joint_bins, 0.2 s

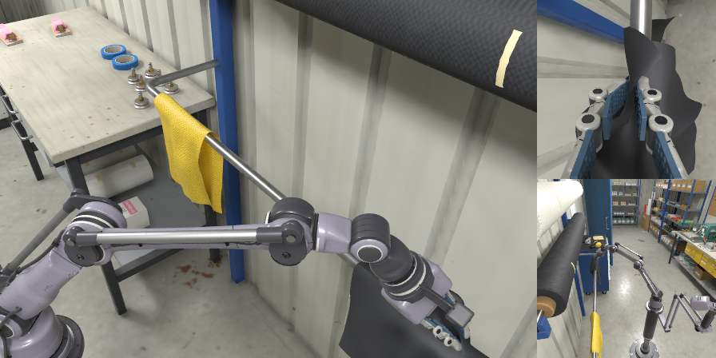R joints 47 43 79 2 50 -130, 518 -540 1141, 46 -44 -77, -86 0 -52, 14. Camera 57 -682 1753, 47 62 -63, 79 -61 0

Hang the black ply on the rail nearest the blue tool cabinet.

131 140 122 130 127 124 0
